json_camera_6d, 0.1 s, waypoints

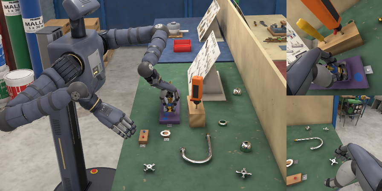R -71 116 1302, 37 59 72, 77 24 -59, 70, tips 15 4 125, 21 89 125, 4 89 125, -13 89 121, -27 90 109. L 125 47 1667, 5 90 44, -97 16 -20, 15, tips 17 -34 122, 24 -63 124, 5 -65 124, -10 -40 63, -21 -39 57. Base. Camera 838, -6 -90 -43
{"right": {"position": [-0.071, 0.116, 1.302], "rotation": [0.520, -0.771, 0.368, 0.770, 0.237, -0.592], "gripper": 0.070, "thumb": [0.015, 0.004, 0.125], "index": [0.021, 0.089, 0.125], "middle": [0.004, 0.089, 0.125], "ring": [-0.013, 0.089, 0.121], "little": [-0.027, 0.090, 0.109]}, "left": {"position": [0.125, 0.047, 1.667], "rotation": [0.249, 0.415, -0.875, -0.967, 0.156, -0.201], "gripper": 0.015, "thumb": [0.017, -0.034, 0.122], "index": [0.024, -0.063, 0.124], "middle": [0.005, -0.065, 0.124], "ring": [-0.010, -0.040, 0.063], "little": [-0.021, -0.039, 0.057]}, "base": [0.000, 0.000, 0.000]}

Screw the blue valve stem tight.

{"right": {"position": [-0.072, 0.115, 1.303], "rotation": [0.520, -0.770, 0.369, 0.770, 0.236, -0.592], "gripper": 0.071, "thumb": [0.015, 0.004, 0.125], "index": [0.021, 0.089, 0.125], "middle": [0.004, 0.089, 0.125], "ring": [-0.013, 0.089, 0.121], "little": [-0.027, 0.091, 0.109]}, "left": {"position": [0.127, 0.045, 1.668], "rotation": [-0.121, 0.442, -0.889, -0.991, -0.006, 0.132], "gripper": 0.000, "thumb": [0.019, -0.065, 0.108], "index": [0.021, -0.047, 0.118], "middle": [0.005, -0.048, 0.117], "ring": [-0.010, -0.041, 0.060], "little": [-0.020, -0.040, 0.055]}, "base": [0.000, 0.000, 0.001]}
